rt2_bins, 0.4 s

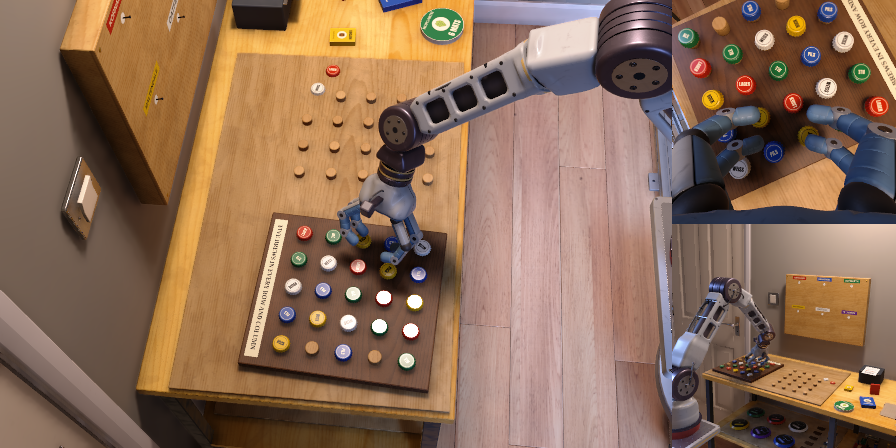R 909 65 72, 21 45 -87, 90 -44 -1, 46, tips 18 -31 131, 18 31 131, -18 31 131, -18 -31 131. Base. Camera 821 720 1370, 11 -47 -88, -99 -11 -6

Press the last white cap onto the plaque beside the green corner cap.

0 160 57 128 128 128 105 162 128 128 128 128 128 128 128 128 128 128 128 128 128 128 128
